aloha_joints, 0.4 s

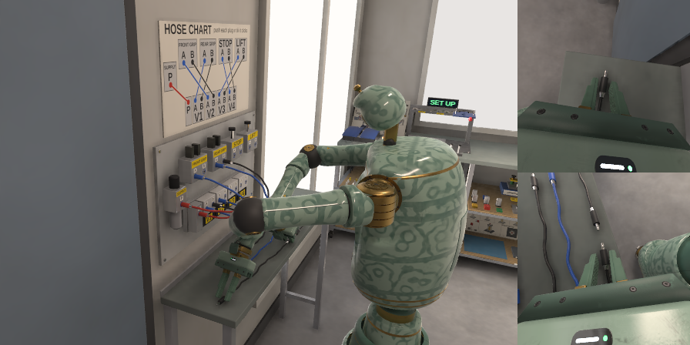R joints 95 0 -119 85 -135 126 -42, 421 -100 20, -7 -64 -77, -99 11 0, 21. L joints 99 37 -123 104 -155 115 -60, 467 327 20, 7 64 -77, 99 -11 0, 21. Torso joints 282. Base. Camera -47 1267 773, 38 -87 -32, -91 -41 3
[1.723, 0.647, -2.155, 1.818, -2.706, 2.014, -1.045, 0.19, 1.658, 0.003, -2.070, 1.477, -2.357, 2.199, -0.738, 0.19, 0.282, 0.000, 0.000, 0.000]

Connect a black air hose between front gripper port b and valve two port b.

[1.709, 0.641, -2.155, 1.804, -2.710, 2.004, -1.038, 0.19, 1.647, 0.002, -2.072, 1.469, -2.362, 2.187, -0.732, 0.19, 0.282, 0.000, 0.000, 0.000]
